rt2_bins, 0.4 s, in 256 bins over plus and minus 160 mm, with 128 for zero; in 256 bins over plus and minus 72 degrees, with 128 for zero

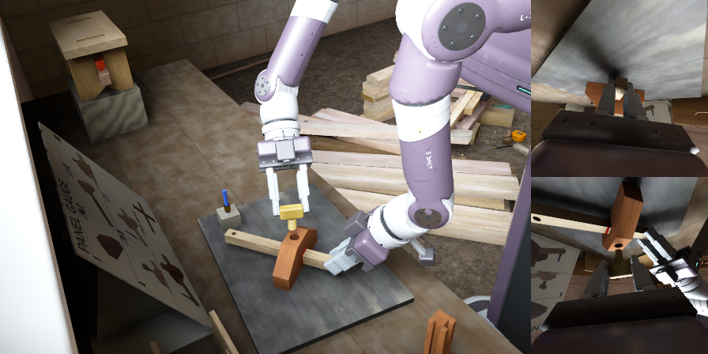R 501 -67 129, 21 67 -71, -96 28 -2, 41. L 452 12 46, 44 -46 -77, 73 69 0, 19. Base. Camera 742 563 676, -25 -78 -58, -93 36 -9

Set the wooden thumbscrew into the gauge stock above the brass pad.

0 129 139 120 116 132 128 172 128 128 128 128 128 128 255 128 128 128
